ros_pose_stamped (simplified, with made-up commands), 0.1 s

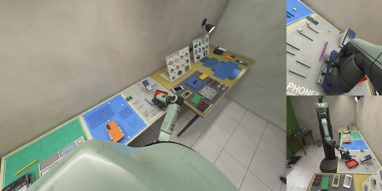R 567 263 37, 4 11 -99, 29 95 11, 2, tips 23 42 126, 24 74 130, 8 53 89, -13 49 80. Base. Head 40 52. Camera 82 46 806, 48 40 -78, 64 -76 0
pose: {position: {x: 0.5669, y: 0.2632, z: 0.0372}, orientation: {x: 0.149, y: 0.987, z: 0.056, w: 0.013}}
gripper: {position: 0.0019}
thumb: {thumb_x: 0.0225, thumb_y: 0.0420, thumb_z: 0.1260}
index: {index_x: 0.0243, index_y: 0.0735, index_z: 0.1298}
middle: {middle_x: 0.0083, middle_y: 0.0526, middle_z: 0.0895}
ring: {ring_x: -0.0134, ring_y: 0.0486, ring_z: 0.0796}
base: {forward: 0.0000, left: 0.0000, turn_left: 0.000}
head: {pan: 0.701, tilt: 0.901}

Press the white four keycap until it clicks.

pose: {position: {x: 0.5655, y: 0.2646, z: 0.0311}, orientation: {x: 0.149, y: 0.987, z: 0.053, w: 0.009}}
gripper: {position: 0.0052}
thumb: {thumb_x: 0.0215, thumb_y: 0.0380, thumb_z: 0.1330}
index: {index_x: 0.0232, index_y: 0.0721, index_z: 0.1320}
middle: {middle_x: 0.0083, middle_y: 0.0527, middle_z: 0.0896}
ring: {ring_x: -0.0133, ring_y: 0.0487, ring_z: 0.0790}
